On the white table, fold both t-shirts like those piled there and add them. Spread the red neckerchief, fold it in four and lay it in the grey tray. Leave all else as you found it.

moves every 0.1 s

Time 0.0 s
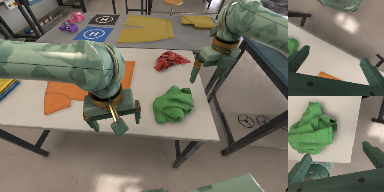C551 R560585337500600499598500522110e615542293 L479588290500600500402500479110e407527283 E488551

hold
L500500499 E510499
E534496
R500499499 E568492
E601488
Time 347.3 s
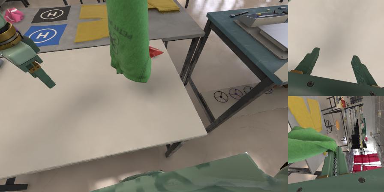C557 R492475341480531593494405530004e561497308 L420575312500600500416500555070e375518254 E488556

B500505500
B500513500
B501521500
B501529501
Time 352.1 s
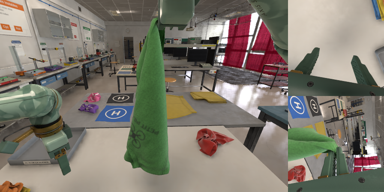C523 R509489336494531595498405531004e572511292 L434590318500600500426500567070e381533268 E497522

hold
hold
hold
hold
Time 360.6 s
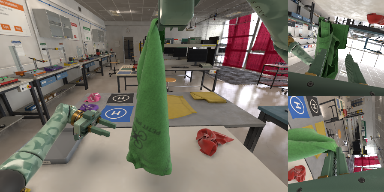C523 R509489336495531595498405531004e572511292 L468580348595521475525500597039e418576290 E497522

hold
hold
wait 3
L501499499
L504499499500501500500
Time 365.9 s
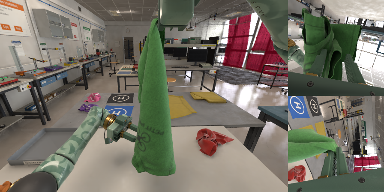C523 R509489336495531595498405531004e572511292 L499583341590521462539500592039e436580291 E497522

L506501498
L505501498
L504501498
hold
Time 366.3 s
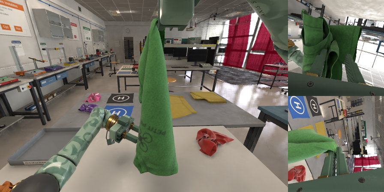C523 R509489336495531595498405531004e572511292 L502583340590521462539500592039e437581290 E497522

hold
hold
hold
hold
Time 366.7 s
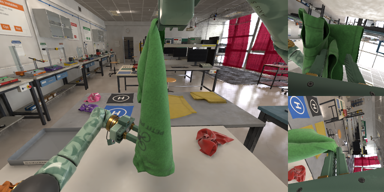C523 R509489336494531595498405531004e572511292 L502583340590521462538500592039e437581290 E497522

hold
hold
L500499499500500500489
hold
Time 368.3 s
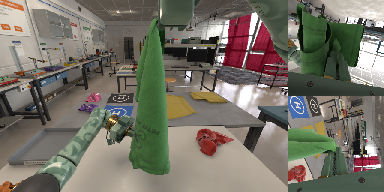C523 R509489336494531595498405531004e572511292 L502583340590521462538500592003e437581290 E497522

hold
hold
hold
hold
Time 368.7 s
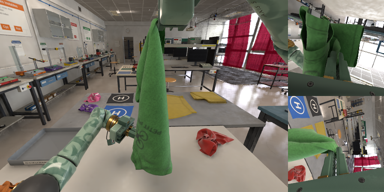C523 R509489336494531595498405531004e572511292 L502583340590521462538500592003e437581290 E497522

hold
hold
L495498501501500500500
L490497502501499501500
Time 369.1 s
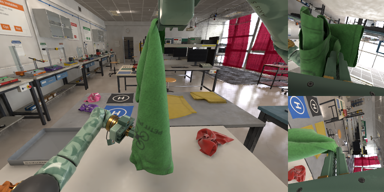C523 R509489336494531595498405531004e572511292 L501583340590521462538500592003e436581290 E497522

L487496503
L486495502501499502500
L485494503501499502500
L485495503501498502500
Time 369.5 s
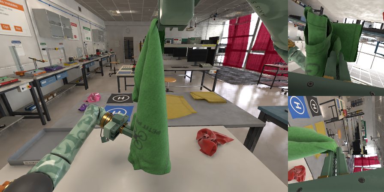C523 R509489336494531595498405531004e572511292 L496582341590523464537500593003e432580291 E497522

L484495503
L484495503501498501500
L484495504
L486496503501499502500
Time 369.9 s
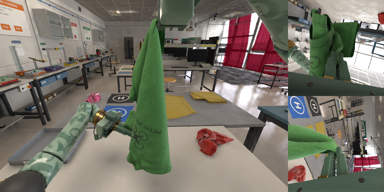C523 R509489336494531595498405531004e572511292 L489580343591525467534499594003e428579291 E497522

L487496503500499502500
L489496502500499502500
L493497501
L498499500501499500500
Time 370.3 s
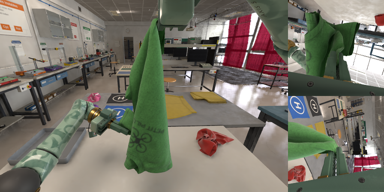C523 R509489336494531595498405531004e572511292 L484578344591528468533500594003e426577291 E497522

L500499499
hold
hold
hold
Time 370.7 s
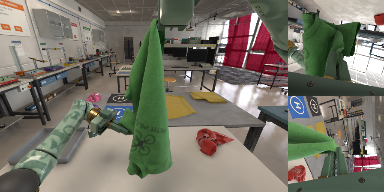C523 R509489336494531595498405531004e572511292 L484578344591528469532499595003e425577291 E497522

hold
hold
hold
hold
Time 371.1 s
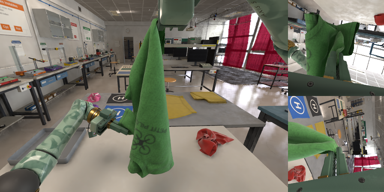C523 R509489336494531595498405531004e572511292 L484578344591528469532499595003e425577291 E497522

hold
hold
hold
hold
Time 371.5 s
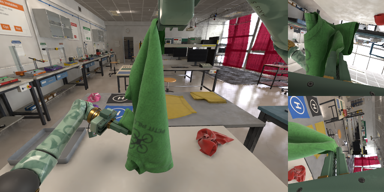C523 R509489336494531595498405531004e572511292 L484578344591528469533499595003e425577291 E497522

hold
hold
hold
hold
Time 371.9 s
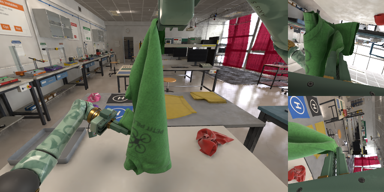C523 R509489336494531595498405531004e572511292 L484578344591528469533499595003e425577291 E497522

hold
hold
hold
hold
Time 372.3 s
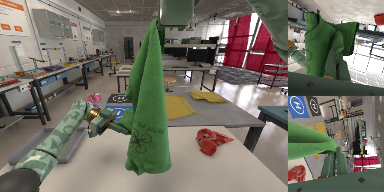C523 R509489336494531595498405531004e572511292 L484578344591528469533499595003e425577291 E497522

hold
hold
hold
hold
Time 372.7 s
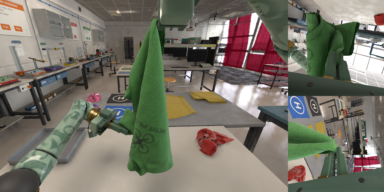C523 R509489336494531595498405531004e572511292 L484578344591528469533499595003e425577291 E497522

hold
hold
hold
hold
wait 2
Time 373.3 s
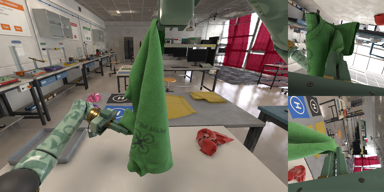C523 R509489336494531595498405531004e572511292 L484578344591528469533499595003e425577291 E497522

hold
hold
R502501501 L496495500501499502500
R505503503 L491491501502497503500
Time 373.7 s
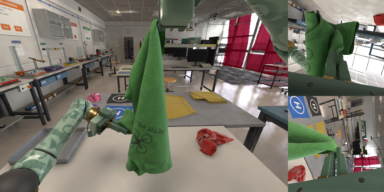C523 R510490337495531595498405531004e573512292 L483577344591530470532499595003e425577291 E497522

R506504504499500500500 L488488502503496504500
R506504504 L488488502503496504500
R506504505 L488487501503496504500
R507504505 L487487501503496504500
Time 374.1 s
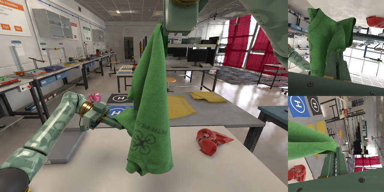C523 R512492339494532595498405532004e575514293 L479573345590535476526497596003e420576290 E497522

R507504505499500500500 L488487502504496504500
R507504505 L488486502504495504500
R506504505499500500500 L488486502504495505500
R506505505 L487486502504495505500
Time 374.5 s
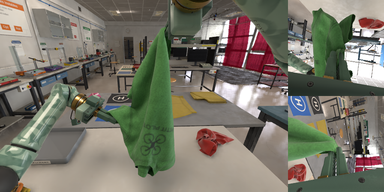C523 R515494341494533594498406533004e577517294 L473567346589542485520493598003e415574289 E497522

R507505505499500500500 L488486502504495505500
R508505506 L488485502504495505500
R508505506 L489484503504495505500
R507506506499500500500 L489485503504495505500
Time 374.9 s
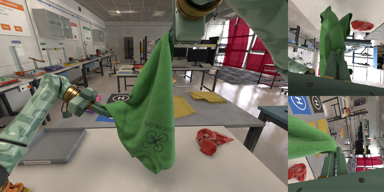C523 R518497344494534594498406534004e579520295 L468561348586550495513488598003e411570289 E497522

R507506506 L490485503504495506500
R508506506499501500500 L490485503505494506500
R508506507499501500500 L492484504505494506500
R508506507498500500500 L492484504506494505500
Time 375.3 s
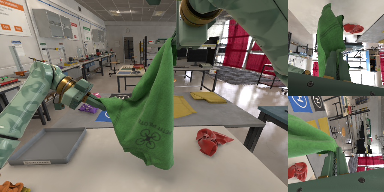C523 R521499347495536593498407536004e581523295 L464555349582557504507483598003e408565289 E497522

R508506507 L492484504507494505500
R508507507499500500500 L493484504508493505500
R507507507499500499500 L494483505508493505500
R507507507498500500500 L493483505508493505500
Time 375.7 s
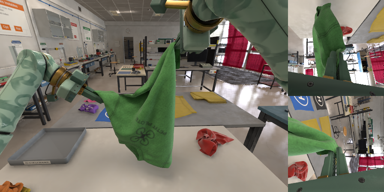C523 R525503351495539592498408538004e583526296 L461548352576562519499472596003e406562289 E497522

R508507507498500500500 L493483504508493505500
R508507507 L493484504508493505500e499495501
R508507507499500500500 L493483504508494505500
R508507507498500500500 L494484505508494505500
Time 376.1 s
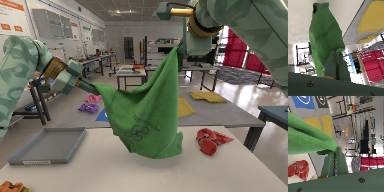C523 R528506354495541591498409541004e585529296 L458541354569564533492461592003e405559289 E497522

R507506507498500500500 L494483505508493505500
R507507507 L494483504509493505500
R507508507499500500500 L494483504509493505500
R507508508498500500500 L495484505508493505500
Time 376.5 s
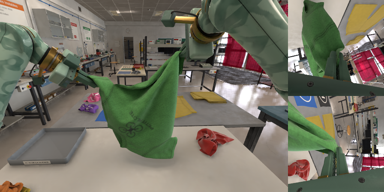C523 R531509357495543590498410543004e587532296 L455534356560564548487449585003e404556289 E497522

R507507508498500500500 L496483505508493505500
R507507507498500500500e500509502 L496484505508493505500
R506507507e500509502 L496484505508493505500
R505507507499500500500 L496484506508494505500
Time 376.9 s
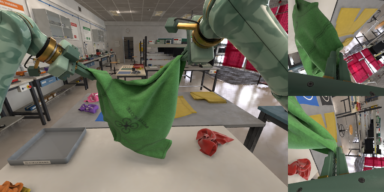C523 R533512360495545589498411545004e588535297 L454529358551563559483440578003e404553289 E497522

R506507508498500500500 L497484506508494506500
R506506508498500500500 L498484506507494506500
R506507507 L498484505507494506500
R505507507499500500500 L497485506507494506500
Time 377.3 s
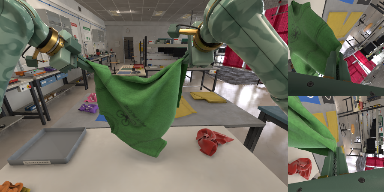C523 R536516364495548588497412547004e588537297 L452521361539559570483430569003e406548290 E497522

R505506508498500500500 L498486506507494507500
R505506508 L499486506507495506500
R505506507499500500500 L500485506507495506500
R505506507499500500500 L499486506506495506500
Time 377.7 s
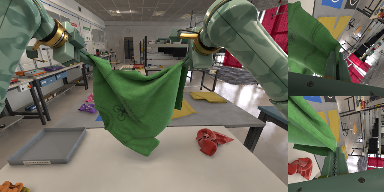C523 R538519368495550587497413550004e589539297 L452516364528556578485422561003e409545291 E497522

R505506507498500500500 L500486506506495506500e509493503
R504506507 L500486505506495506500e510495503
R504506506499500500500 L500487506506494505500
R504506506499500499500 L500487505506495505500
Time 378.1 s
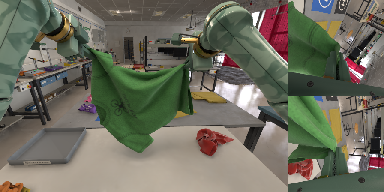C523 R540522371495552586497414551004e589541297 L452510367518551584487417553003e412542292 E497522

R503506506 L501488505506495505500
R503505507499500500500 L501488505506496505500
R503504506498500500500 L501488505506496505500
R503504506 L501488505506496505500
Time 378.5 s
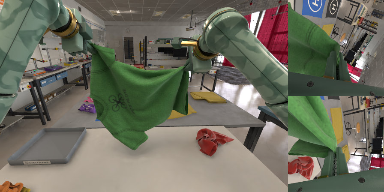C523 R541524374495554584497416553004e589542297 L452505370509545589490412546003e415539292 E497522

R502504505499500500500 L501489505505496504500
R502505505 L501490504504496504500
L502493502503497503500
hold
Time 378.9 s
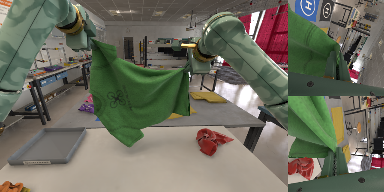C523 R542526376495554584497416554004e588543298 L453502371503541591493409541003e417537293 E497522

R501499499
hold
hold
hold
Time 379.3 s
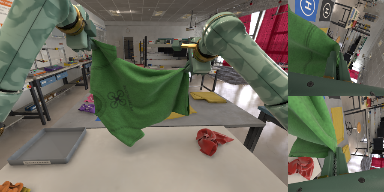C523 R542526376495554584497416554004e589543297 L453502371503541591493409541003e418537293 E497522

hold
E504506
E510517
E514523
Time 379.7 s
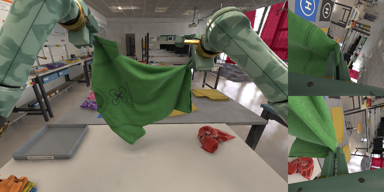C525 R545525375497554584498416554004e590542296 L456501372505541591493409541003e419536295 E498524

E511519
hold
hold
hold
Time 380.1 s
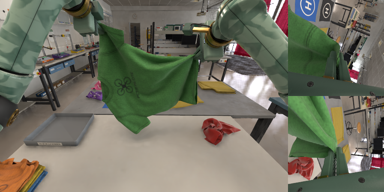C528 R550524374499554584499416554004e592541293 L460500374508541591495409541003e421535297 E500527

hold
hold
hold
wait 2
B501501500
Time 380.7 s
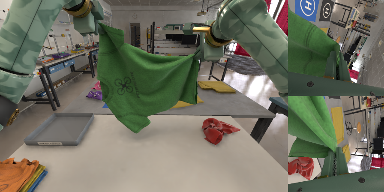C528 R550524374500554584499416554004e592541293 L461500374508541591495409541003e421535297 E500527

B504505500
B508511500
B513516500
B516519500
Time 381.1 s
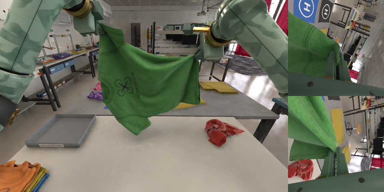C528 R550523374499554584499416554004e593541292 L461500374507541591495409541003e422535297 E500527

B516519500
L500499499 B513516500
B509511500
hold
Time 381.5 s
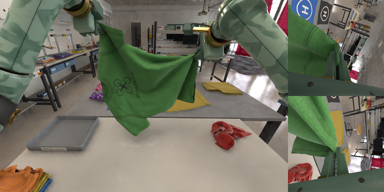C528 R550524374500554584499416554004e593541292 L460500374508541591495409541003e422535297 E500527

hold
hold
hold
hold
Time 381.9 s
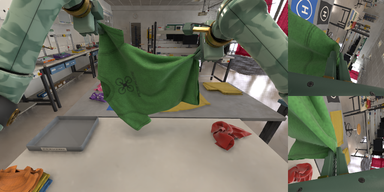C528 R550524374500554584499416554004e592541293 L460500374508541591495409541003e421535297 E500527

hold
hold
R498496501501499500500 L498499499500499500500
R496494504502498500500 L495499499501498501500
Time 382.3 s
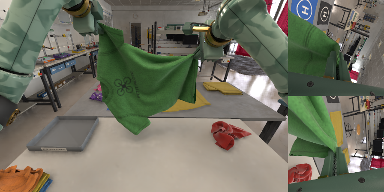C528 R549523374499553585499415553004e592541293 L460500374507541591494409541003e421535297 E500527

R494492506503498500500 L493499499501497501500
R493492506504498501500 L493499499501497501500
R494491507504498501500 L493498499501497501500
R494491507504498501500 L493498499501497501500
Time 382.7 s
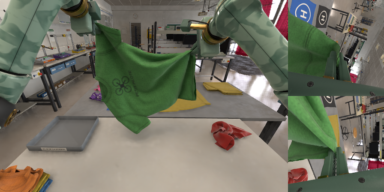C528 R547520378496549587498413549004e590540294 L457500374502540592494408540003e420535297 E500527

R493491507504498500500 L492499499501497501500
R492491507504497500500 L492499499501497501500
R492490508505497501500 L491499499501497501500
R493489508505497501500 L491498499501496501500
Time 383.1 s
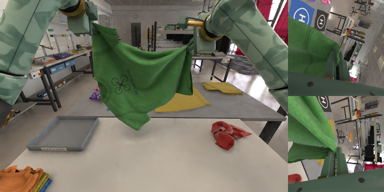C528 R544516381492544590497410544004e587540295 L453500374498539592494408539003e419535297 E500527

R492489508505497501500 L491498499501496501500
R492489508505497500500 L491498499501496501500
R492490508505497500500 L491499499501496501500
R492490508504497501500 L491499499501497501500
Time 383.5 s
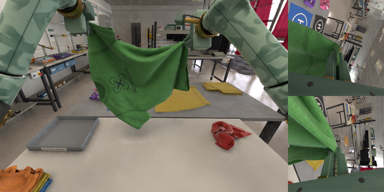C528 R540512385488538592496408538004e585539296 L450499374492538592493407537003e418535296 E500527

R492489508504497501500 L492499499501497501500
R492489508505497500500 L491498499501496501500
R492490508505497500500 L491498499501496501500
R492490508505497501500 L491498499501496501500
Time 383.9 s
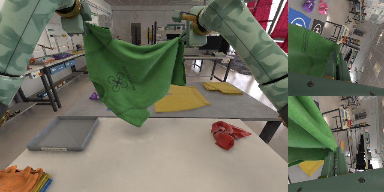C528 R537508389484533593495405532004e582538297 L446499374487536592492407536003e417535296 E500527

R492490508505498501500 L491499499501497501500
R493490507505498501500 L492499499501497501500
R493490507504497500500 L492499499501497501500
R494490507504497500500 L493499499501497501500
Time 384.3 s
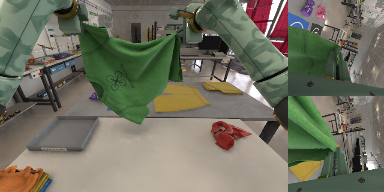C528 R534504393480527594494404526004e579536297 L442499374482535592492406534003e416535296 E500527

R494491506504498501500 L493499498500497501500
R493493506504498501500 L494499498500497501500
R494493505503498500500 L494498499501497501500
R495493504503498500500 L494498499501497501500
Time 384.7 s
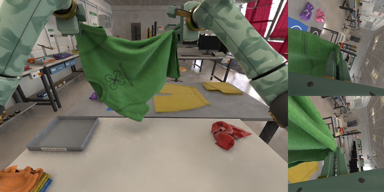C528 R531501396477522595494403522004e576535298 L440499374478534591492406533003e415535296 E500527

R497495502
L499499499
hold
hold
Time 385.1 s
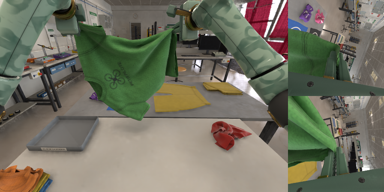C528 R531501396476521595494402520004e575534298 L439499374477534591492406533003e415535296 E500527

hold
hold
hold
hold
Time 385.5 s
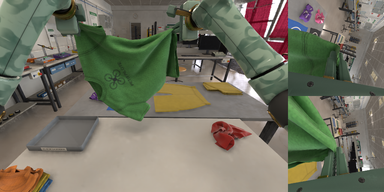C528 R531501396476521595494402520004e575535298 L439499374477534591492406533003e415535296 E500527

hold
hold
hold
hold
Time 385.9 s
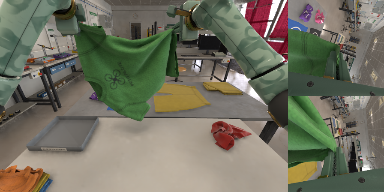C528 R531501396476521595494402520004e575535298 L439499374477534591492406533003e415535296 E500527

hold
hold
hold
hold
hold
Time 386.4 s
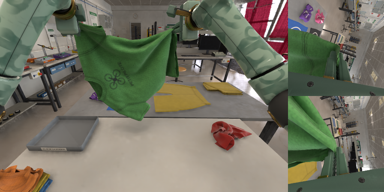C528 R531501396476521595494402520004e575535298 L439499374477534591492406533003e415535296 E500527

hold
hold
hold
hold
hold
